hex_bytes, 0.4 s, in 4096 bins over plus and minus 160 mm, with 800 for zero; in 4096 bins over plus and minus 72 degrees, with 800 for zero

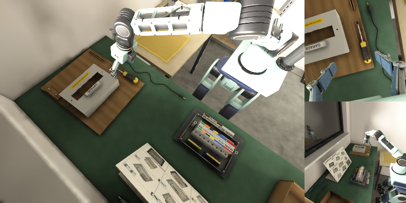R -112 598 457, -16 98 12, 59 0 81, 114. Base. Camera 755, 5 91 42, 100 -6 0

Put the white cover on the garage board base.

8008008008008008002C9CDF5C67FA
